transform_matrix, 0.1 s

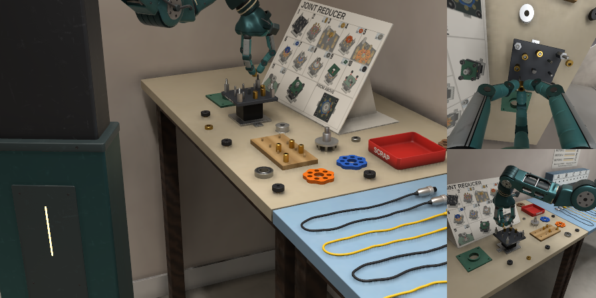R 552 -327 984, 0 0 -100, -15 99 0, 9, tips 0 -13 152, 11 6 152, -11 6 152. Base. Camera -1222 -441 1477, 92 11 -38, 10 -99 -3
matrix: -0.988 -0.153 -0.003 0.552 -0.153 0.988 -0.003 -0.327 0.003 -0.002 -1.000 0.984; gripper: 0.009; thumb: 0.000 -0.013 0.152; index: 0.011 0.006 0.152; middle: -0.011 0.006 0.152
base: 0.000 0.000 0.000

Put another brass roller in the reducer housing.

matrix: -0.988 -0.157 -0.001 0.559 -0.157 0.988 -0.006 -0.325 0.002 -0.006 -1.000 0.975; gripper: 0.000; thumb: 0.000 -0.011 0.151; index: 0.006 0.004 0.150; middle: -0.008 0.003 0.150
